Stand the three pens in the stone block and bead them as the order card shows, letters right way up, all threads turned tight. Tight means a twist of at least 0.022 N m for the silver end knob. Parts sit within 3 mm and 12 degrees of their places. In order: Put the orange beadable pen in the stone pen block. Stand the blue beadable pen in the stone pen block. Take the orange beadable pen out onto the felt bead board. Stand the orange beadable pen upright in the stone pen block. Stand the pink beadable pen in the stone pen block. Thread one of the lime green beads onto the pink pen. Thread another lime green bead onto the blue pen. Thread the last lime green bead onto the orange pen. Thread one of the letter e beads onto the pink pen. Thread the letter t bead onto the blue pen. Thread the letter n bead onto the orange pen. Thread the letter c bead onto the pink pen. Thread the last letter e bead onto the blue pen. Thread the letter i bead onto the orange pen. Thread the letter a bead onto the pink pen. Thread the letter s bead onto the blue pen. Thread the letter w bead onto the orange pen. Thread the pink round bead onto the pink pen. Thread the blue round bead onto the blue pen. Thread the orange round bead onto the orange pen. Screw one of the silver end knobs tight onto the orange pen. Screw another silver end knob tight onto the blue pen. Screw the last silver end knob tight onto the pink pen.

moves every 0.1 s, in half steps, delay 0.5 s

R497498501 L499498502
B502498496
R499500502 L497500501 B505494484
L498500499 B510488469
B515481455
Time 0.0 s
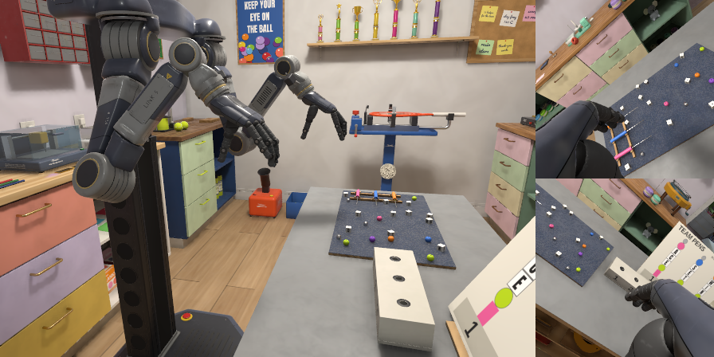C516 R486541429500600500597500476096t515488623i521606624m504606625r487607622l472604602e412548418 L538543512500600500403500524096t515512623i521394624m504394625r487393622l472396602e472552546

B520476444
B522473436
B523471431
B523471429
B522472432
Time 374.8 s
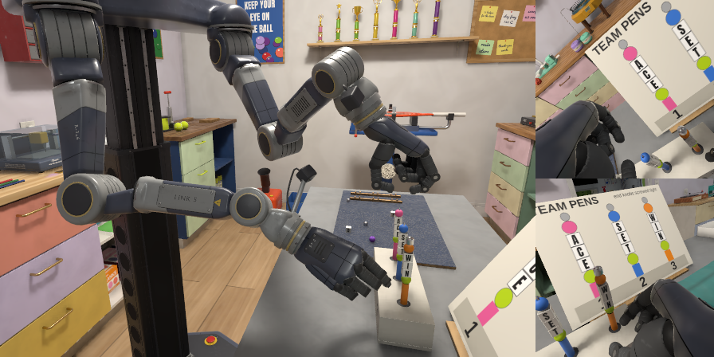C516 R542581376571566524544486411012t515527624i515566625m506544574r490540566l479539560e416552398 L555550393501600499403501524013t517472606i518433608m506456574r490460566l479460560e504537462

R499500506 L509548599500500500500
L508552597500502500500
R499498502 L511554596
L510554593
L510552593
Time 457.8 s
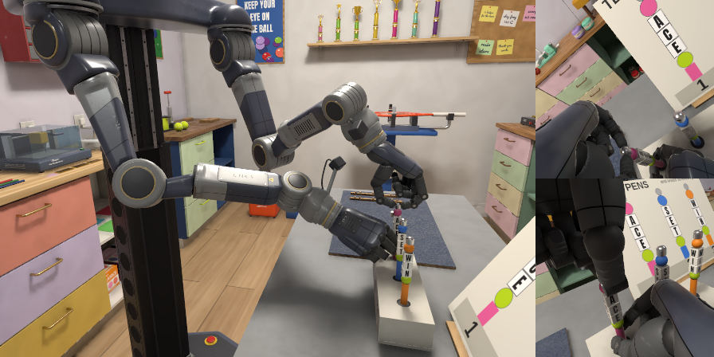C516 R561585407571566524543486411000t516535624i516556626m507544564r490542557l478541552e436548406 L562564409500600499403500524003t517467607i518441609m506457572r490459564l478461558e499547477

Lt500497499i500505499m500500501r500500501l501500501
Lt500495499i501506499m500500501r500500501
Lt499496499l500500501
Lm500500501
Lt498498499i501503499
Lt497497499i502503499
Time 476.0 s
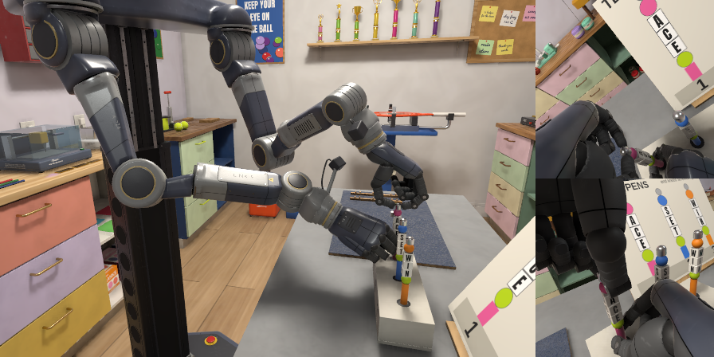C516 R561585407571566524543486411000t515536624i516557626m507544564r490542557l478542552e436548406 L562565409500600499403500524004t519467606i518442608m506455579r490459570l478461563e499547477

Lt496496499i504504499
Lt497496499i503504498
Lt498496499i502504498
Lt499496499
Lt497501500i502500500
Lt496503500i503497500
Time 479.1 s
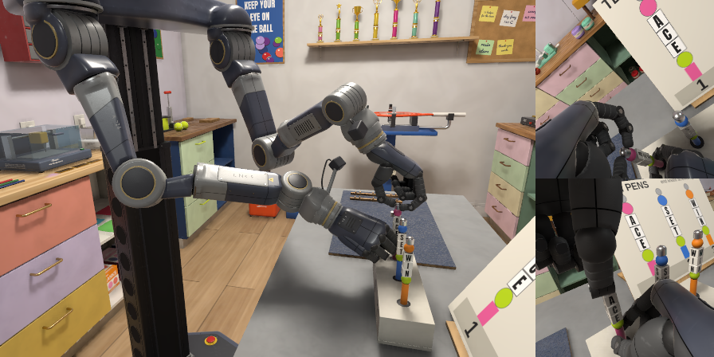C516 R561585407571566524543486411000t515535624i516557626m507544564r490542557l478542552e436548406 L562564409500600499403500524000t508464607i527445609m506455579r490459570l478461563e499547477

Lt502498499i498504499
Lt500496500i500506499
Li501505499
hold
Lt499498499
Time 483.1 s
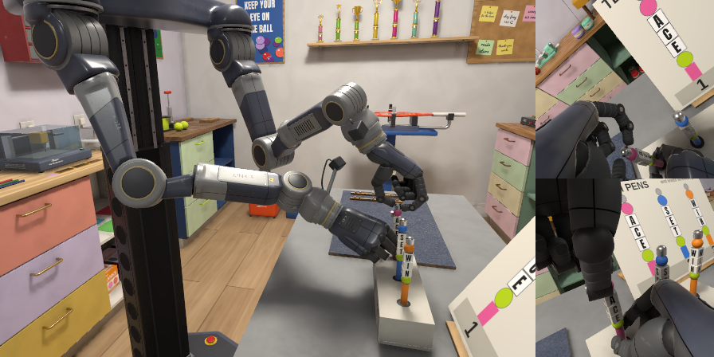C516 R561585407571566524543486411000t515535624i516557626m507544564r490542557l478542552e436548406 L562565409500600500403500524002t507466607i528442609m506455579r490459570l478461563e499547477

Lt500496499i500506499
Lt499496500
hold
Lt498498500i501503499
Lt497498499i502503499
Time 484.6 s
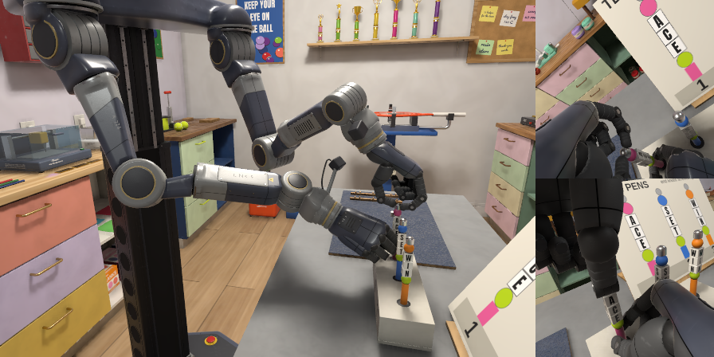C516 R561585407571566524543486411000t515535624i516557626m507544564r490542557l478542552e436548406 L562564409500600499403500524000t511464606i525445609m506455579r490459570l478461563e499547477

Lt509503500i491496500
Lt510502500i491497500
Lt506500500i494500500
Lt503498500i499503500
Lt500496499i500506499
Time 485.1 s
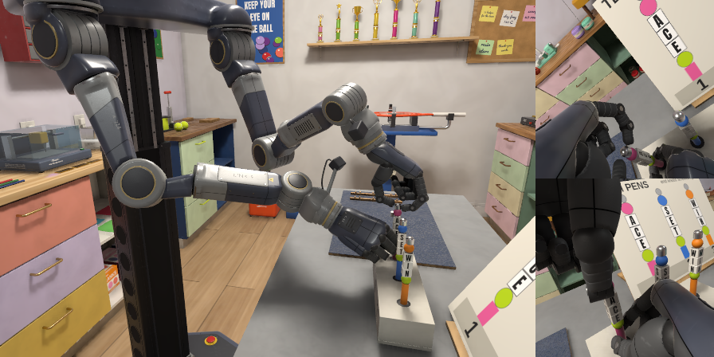C516 R561585407571566524543486411000t515535624i516557626m507544564r490542557l478542552e436548406 L562565409500600500403500524004t508467606i528442609m506455579r490459570l478461563e499547477

Lt500496499i501506499
Lt499497500
Lt499498500
Lt498498500i502503499
L497500501t497497499
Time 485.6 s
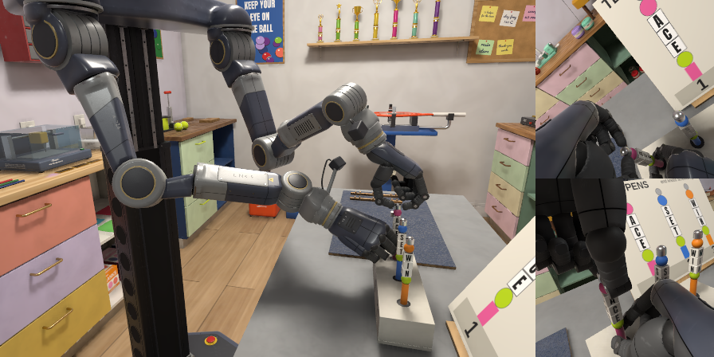C516 R561585407571566524543486411000t515535624i516557626m507544564r490542557l478542552e436548406 L562565409500600499403500524005t519468607i518440609m506455579r490459570l478461563e499547477

Lt496497499i503503499
Lt496496499i503504499
Lt497496499i503504498
Lt498496499i502504498
Lt499496499
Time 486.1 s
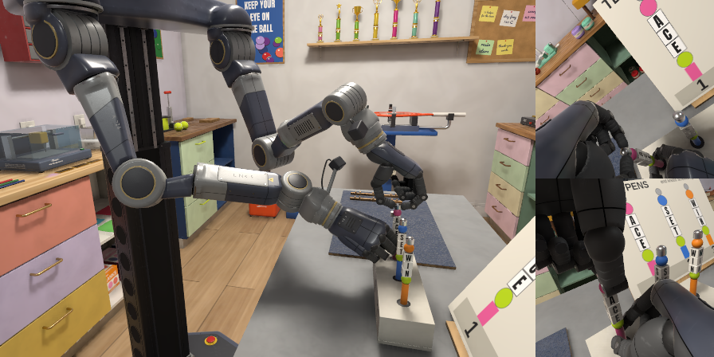C516 R561585407571566524543486411000t515535624i516557626m507544564r490542557l478542552e436548406 L562564409500600499403500524003t517466607i520443609m506455579r490459570l478461563e499547477

Lt497501500i502500500
Lt496503500i503497500
Lt498503500
Lt502503500i498496500
Lt507503500i493496500
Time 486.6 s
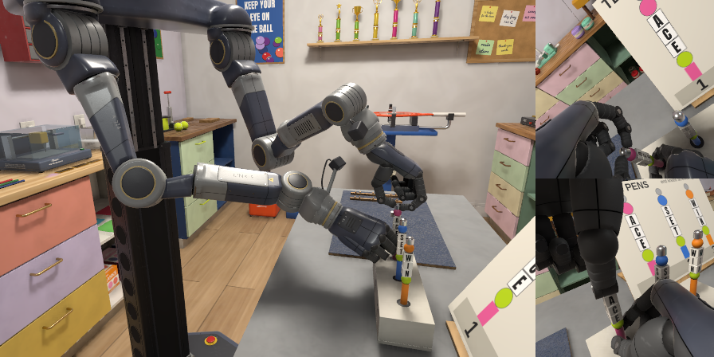C516 R561585407571566524543486411000t515535624i516557626m507544564r490542557l478542552e436548406 L562565409500600499403500524000t511464607i525445609m506455579r490459570l478461563e499547477

Lt510503500i491496500
Lt508501500i493499500
Lt505499500i497502500
Lt502497500i500505500
Lt500496499i501506499
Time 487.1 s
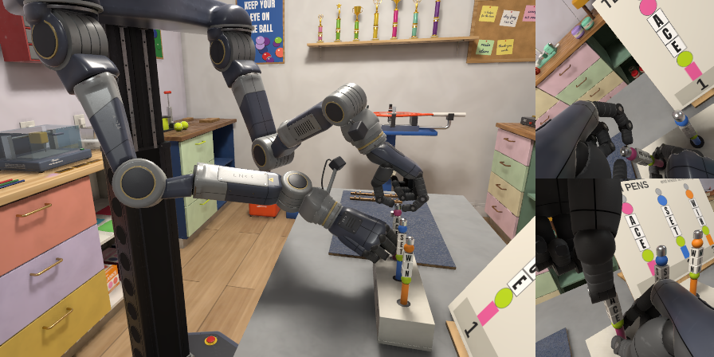C516 R561585407571566524543486411000t515535624i516557626m507544564r490542557l478542552e436548406 L562565409500600500403500524004t509467606i526441609m506455579r490459570l478461563e499547477

hold
Lt498497500
Li501503499
Lt497497499i502503499
Lt496497499i503504499
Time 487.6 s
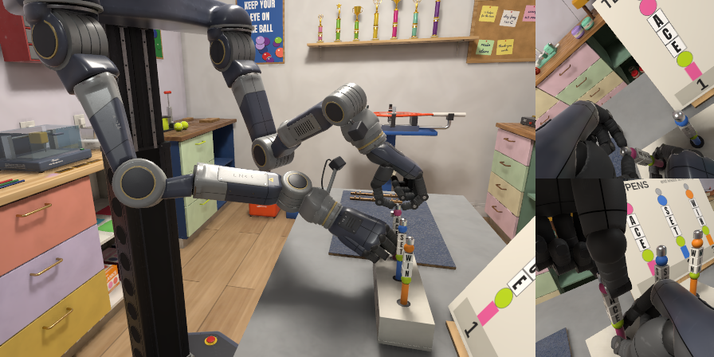C516 R561585407571566524543486411000t515535624i516557626m507544564r490542557l478542552e436548406 L562565409500600499403500524004t519467606i518442609m506455579r490459570l478461563e499547477

Lt496496499i503504499
Lt497496499i503504498
Lt498496499i502504498
Lt498496499
Lt498499500i502501500
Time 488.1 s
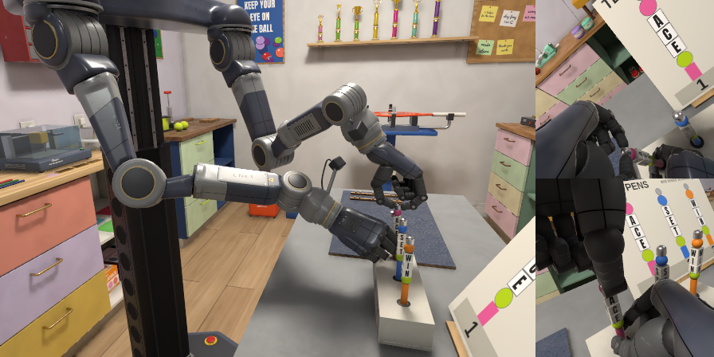C516 R561585407571566524543486411000t515535624i516557626m507544564r490542557l478542552e436548406 L562565409500600499403500524002t516466607i520443609m506455579r490459570l478461563e499547477

Lt496502500i503498500
Lt497503500i503497500
Lt500503500i500496500
Lt506503500i495495500
Lt510503500i491496500
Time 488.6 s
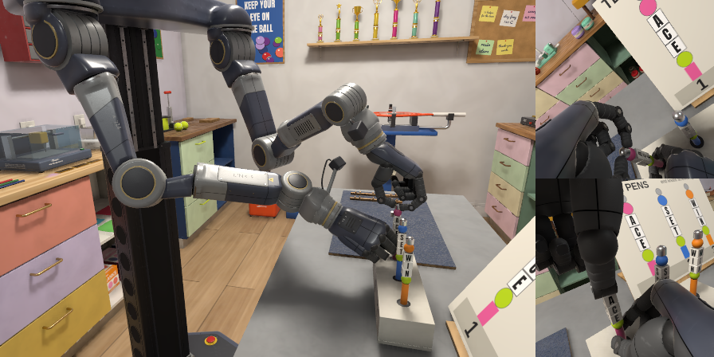C516 R561585407571566524543486411000t515535624i516557626m507544564r490542557l478542552e436548406 L562565409500600499403500524000t510464607i525445609m506455579r490459570l478461563e499547477

Lt510502500i492498500
Lt506500500i496501500
Lt502498499i499504499
Lt500496499i500506499
Lt499496499i500505499
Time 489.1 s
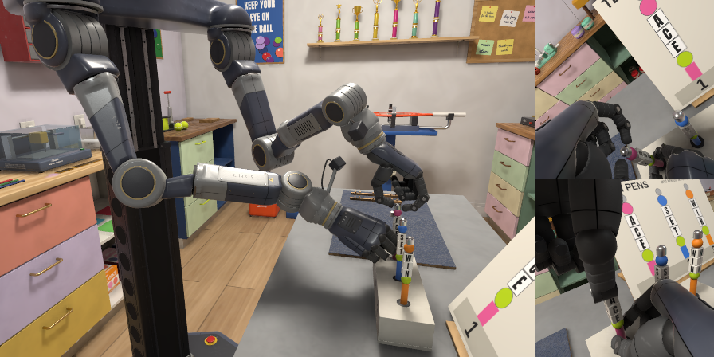C516 R561585407571566524543486411000t515535624i516557626m507544564r490542557l478542552e436548406 L562565409500600499403500524006t511468607i524439609m506455579r490459570l478461563e499547477

hold
Lt498498499i501503499
Lt497498499i502503499
Lt497497499i503503499
Lt496496499i503504499
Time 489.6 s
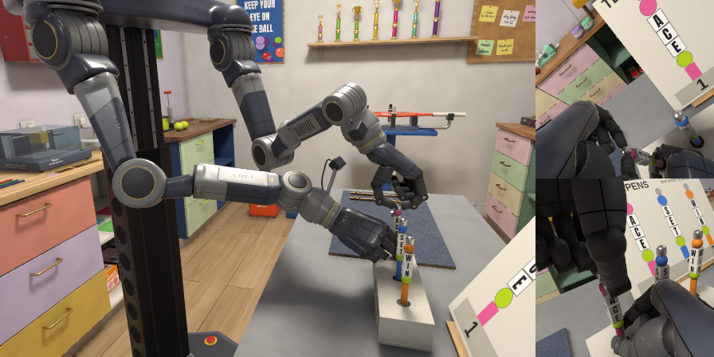C516 R561585407571566524543486411000t515535624i516557626m507544564r490542557l478542552e436548406 L562565409500600499403500524003t519467606i518442608m506455579r490459570l478461563e499547477

Li503504499
Rt500506498i502491497 Lt497496500i503504499
Lt498496500i502504499
Lt498498500i502502500
Lt497501500i503499500
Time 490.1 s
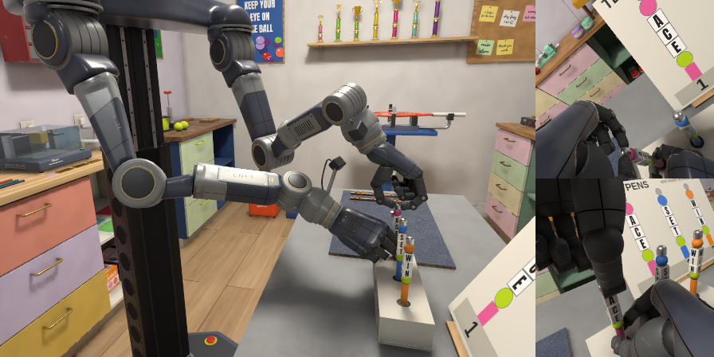C516 R561585407571566524543486411000t515535624i516557626m507544564r490542557l478542552e436548406 L562565409500600499403500524002t515466606i521443608m506455579r490459570l478461563e499547477

Lt496502500i503497500
Lt498502500i501496500
Lt504503500i497495500
Lt508503500i492495500
Lt510503500i490497500
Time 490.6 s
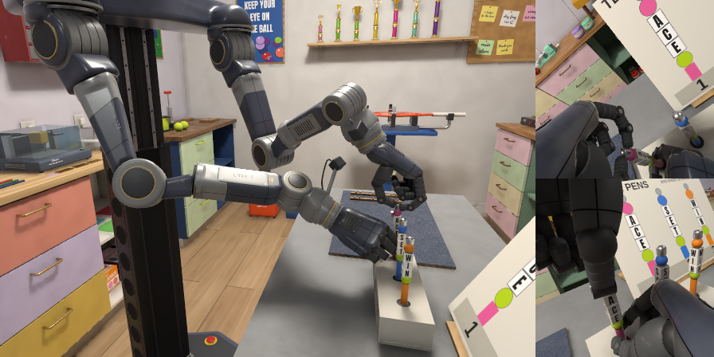C516 R561585407571566524543486411000t515535624i517556626m507544564r490542557l478542552e436548406 L562565409500600499403500524000t510464607i526446609m506455579r490459570l478461563e499547477

Lt507501499i494500499
Lt504499499i498503499
Lt501497499i500505499
Lt500496500i501506500
Lt499497500
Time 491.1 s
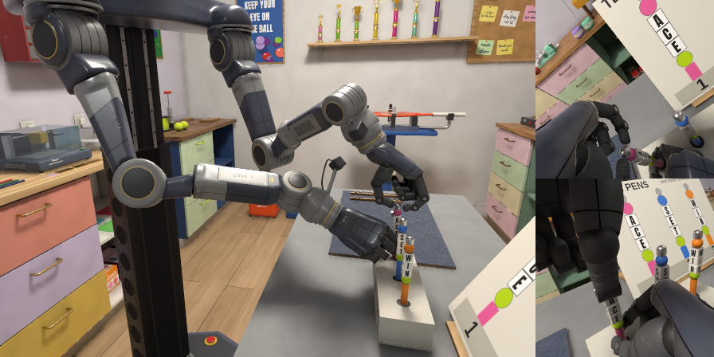C516 R561585407571566524543486411000t515535624i517556626m507544564r490542557l478542552e436548406 L562565409500600499403500524006t513468607i522438609m506455579r490459570l478461563e499547477

hold
Lt498498500i501503499
Lt497497499i502503498
Lt496497499i503503499
Lt496496499i503504499
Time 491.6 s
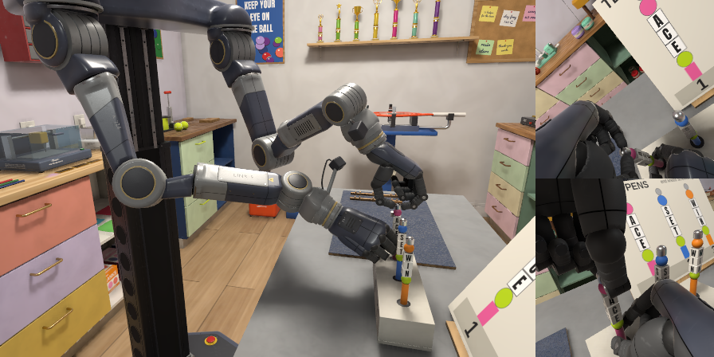C516 R561585407571566524543486411000t515535624i517556626m507544564r490542557l478542552e436548406 L562565409500600499403500524003t519467606i519443609m506455579r490459570l478461563e499547477

Lt496496499i503504499
Lt497495499i502504499
Li501504499
Rt501507498 Lt498500500i502500500
Lt496502500i503497500
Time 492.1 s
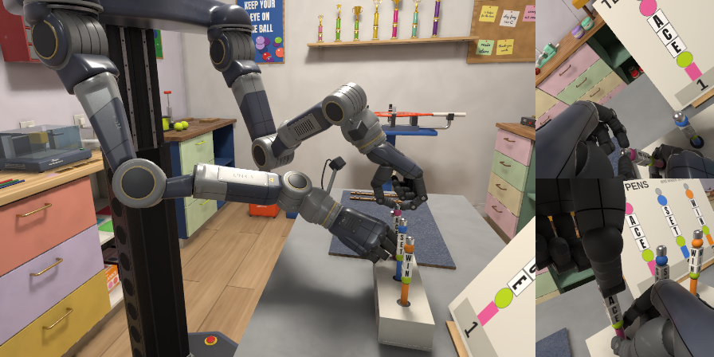C516 R561585407571566524543486411000t515535624i517556626m507544564r490542557l478542552e436548406 L562565409500600499403500524002t514466607i522443609m506455579r490459570l478461563e499547477

hold
Lt501503500i499496500
Lt507503500i494496500
Lt510503500i491496500
Lt509502500
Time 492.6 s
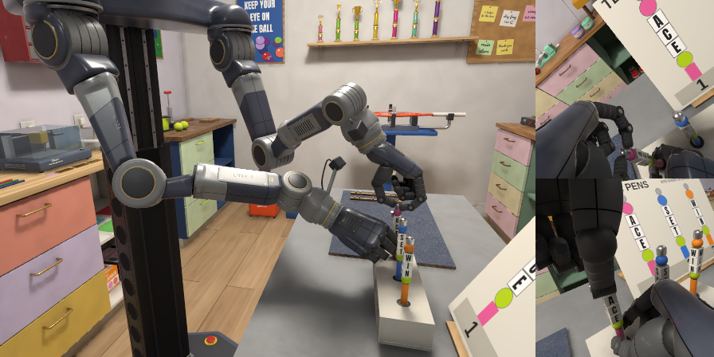C516 R561585407571566524543486411000t516535624i517556626m507544564r490542557l478542552e436548406 L562565409500600499403500524000t509464607i526445609m506455579r490459570l478461563e499547477

Lt505500499i496501499
Lt502498499i499504499
Lt500496499i500506499
Li501505499
Lt499497500
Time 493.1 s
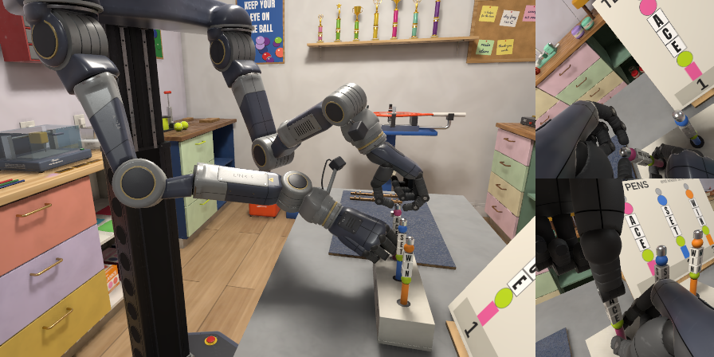C516 R561585407571566524543486411000t516535624i517556626m507544564r490542557l478542552e436548406 L562565409500600500403500524007t515469607i520438609m506455579r490459570l478461563e499547477

Lt498498500
Lt497498500i502503500
Lt496497499i503503499
Lt496496499i503504499
Lt496496499i503504498
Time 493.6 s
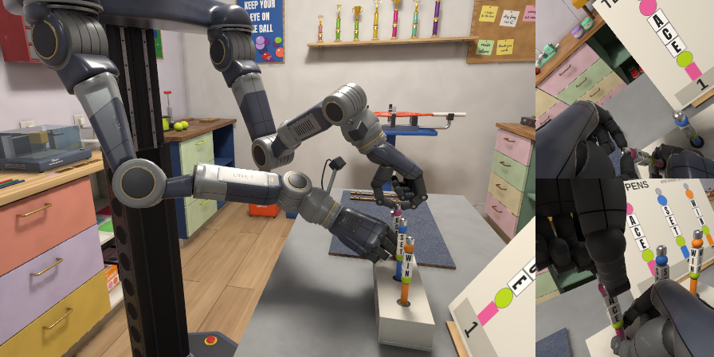C516 R561585407571566524543486411000t516535624i517556626m507544564r490542557l478542552e436548406 L562565409500600499403500524003t518467606i519443608m506455579r490459570l478461563e499547477

Li502504499
Lt498496499i502504499
Lt498499500i502501500
Lt496501500i503499500
Lt496502500i503497500
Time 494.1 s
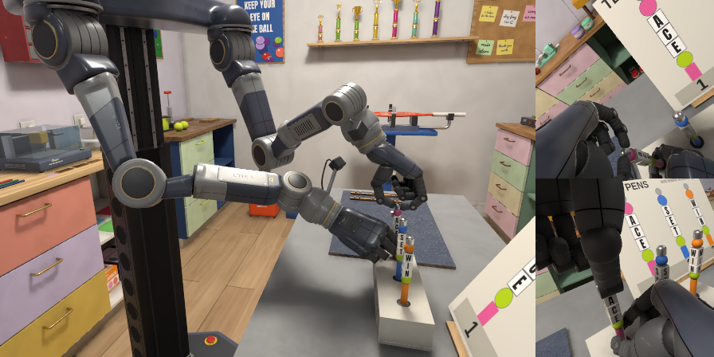C516 R561585407571566524543486411000t516535624i517556626m507544564r490542557l478542552e436548406 L562565409500600499403500524001t513466607i522443609m506455579r490459570l478461563e499547477

Lt500502500i501496500
Lt505503500i496495500
Lt509503500i491496500
Lt510503500i491497500
Lt507501500i495500500
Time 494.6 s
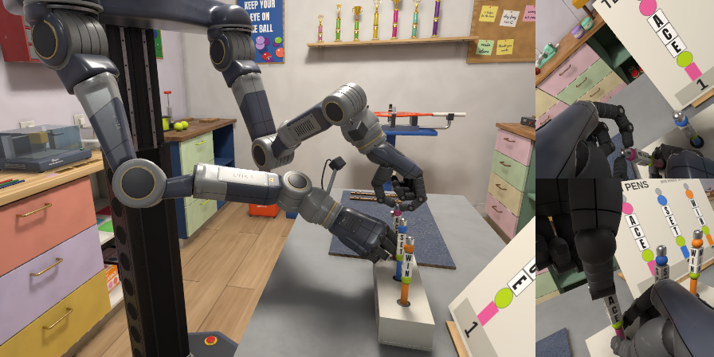C516 R561585407571566524543486411000t516535624i517556626m507544564r490542557l478542552e436548406 L562565409500600499403500524000t508465607i527444609m506455579r490459570l478461563e499547477

Lt503498499i499503499
Lt500496499i500506499
Lt499496500i500506499
Rt502507498
Lt499498500i501503499
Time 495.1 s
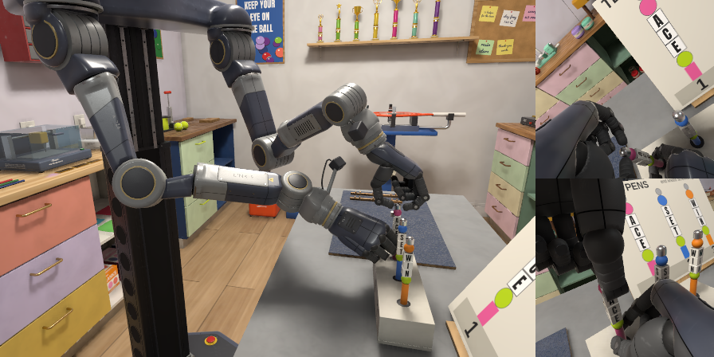C516 R561585407571566524543486411000t516535624i517556626m507544564r490542557l478542552e436548406 L562565409500600499403500524007t518469607i519438609m506455579r490459570l478461563e499547477

Lt498498499i502503499
Lt497497499i503503499
Lt496497499i503503499
Lt495496499i503504499
L499500502t496496499i503504499
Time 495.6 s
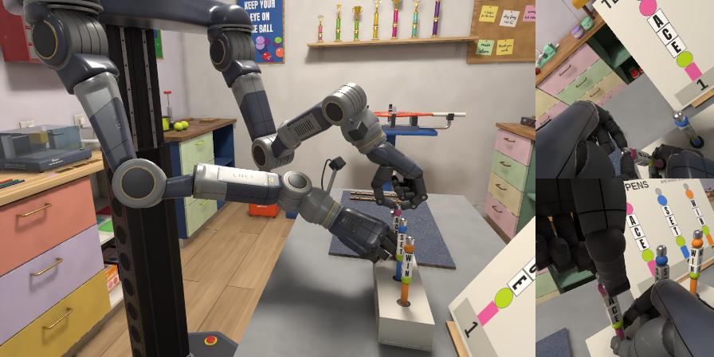C516 R561585407571566524543486411000t516535624i517556626m507544564r490542557l478542552e436548406 L562565409500600499403500524003t518466607i518443609m506455579r490459570l478461563e499547477

Lt497495499i502504499
hold
Lt497500500i502499500
Lt496502500i503497500
L497498501i502496500
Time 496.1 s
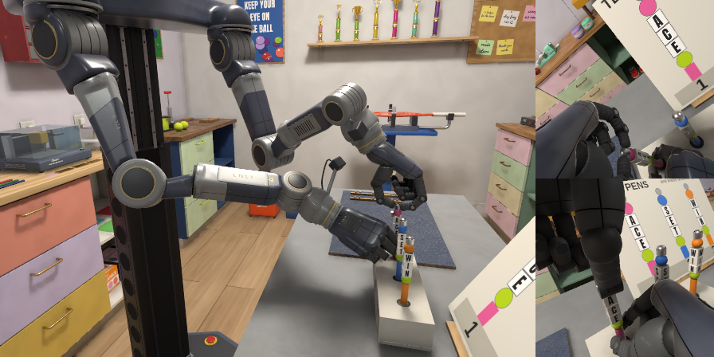C516 R561585407571566524543486411000t516535624i517556626m507544564r490542557l478542552e436548406 L562565409500600499403500524001t513465607i523444609m506455579r490459570l478461563e499547477

Lt502503500i498496500
Lt508503500i494496500
Lt511503500i491497500
hold
Lt504500500i496502500
